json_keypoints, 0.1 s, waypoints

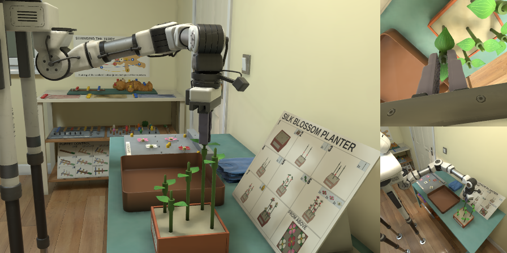R 628 -442 242, 0 0 -100, -47 -88 0, 12. Base. Camera 434 -1248 466, 19 95 -23, 98 -19 2
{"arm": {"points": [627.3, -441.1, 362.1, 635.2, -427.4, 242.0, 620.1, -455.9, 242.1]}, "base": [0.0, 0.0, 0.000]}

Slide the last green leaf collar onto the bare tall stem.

{"arm": {"points": [627.3, -441.2, 354.1, 637.1, -423.9, 234.1, 618.3, -459.5, 234.1]}, "base": [-0.4, 0.1, 0.000]}
